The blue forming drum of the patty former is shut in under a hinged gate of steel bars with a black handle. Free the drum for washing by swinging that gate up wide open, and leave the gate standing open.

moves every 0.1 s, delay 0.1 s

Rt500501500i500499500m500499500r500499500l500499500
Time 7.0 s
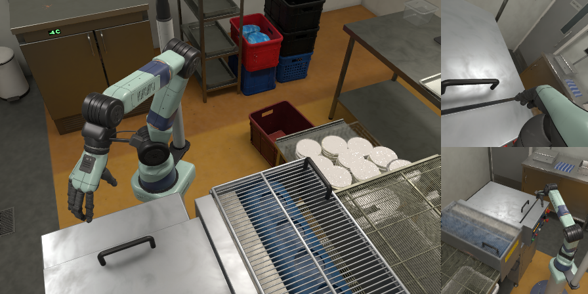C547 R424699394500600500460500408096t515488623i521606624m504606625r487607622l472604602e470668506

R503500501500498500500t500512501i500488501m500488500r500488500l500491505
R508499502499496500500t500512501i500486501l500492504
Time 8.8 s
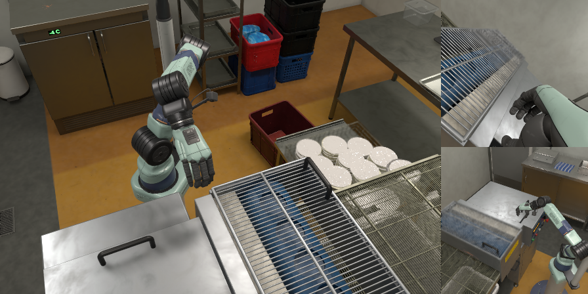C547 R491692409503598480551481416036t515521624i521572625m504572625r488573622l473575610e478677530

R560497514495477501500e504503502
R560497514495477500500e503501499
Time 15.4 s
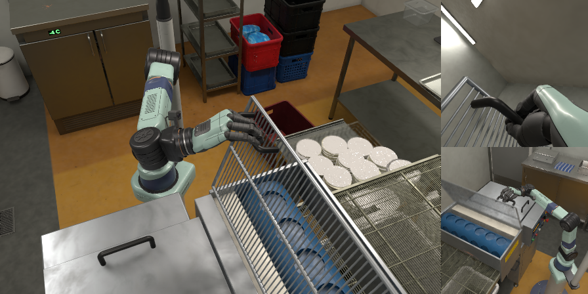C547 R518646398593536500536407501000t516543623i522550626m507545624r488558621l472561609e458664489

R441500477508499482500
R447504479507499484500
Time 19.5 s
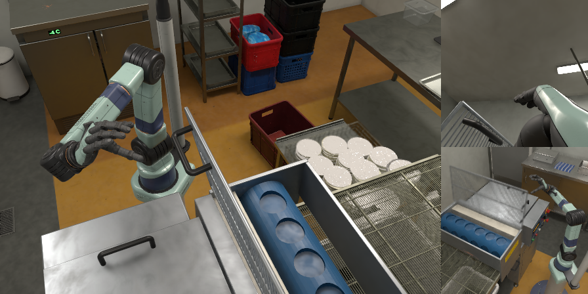C547 R454647394598500479497401487096t515488623i521602625m504607625r488607621l472604602e444662490

hold
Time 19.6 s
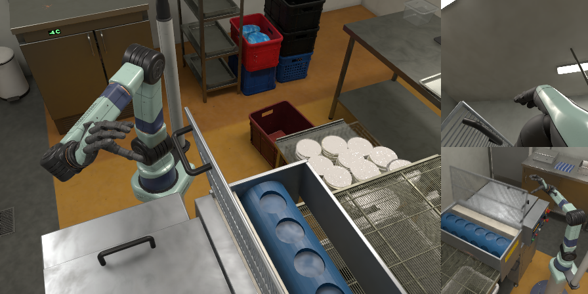C547 R454647394598500479497401487096t515488623i521602625m504607625r488607621l472604602e444662490

hold
hold
hold
hold
hold
hold
hold
hold
hold
hold
hold
hold
hold
hold
hold
Ri500504499
done
